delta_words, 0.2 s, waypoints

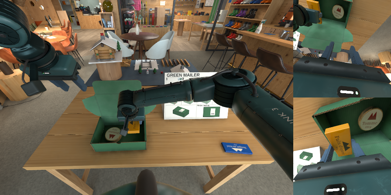R -63 447 360, 1 94 34, -100 2 -3, 54. L -240 210 314, 0 90 43, -100 0 0, 50. Base. Head 0 39. Camera 583, 0 63 78, 100 0 0

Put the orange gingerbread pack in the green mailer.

R left 22 down 38 away 8 tipaway 0 close 8 L right 1 B500500500 E500500
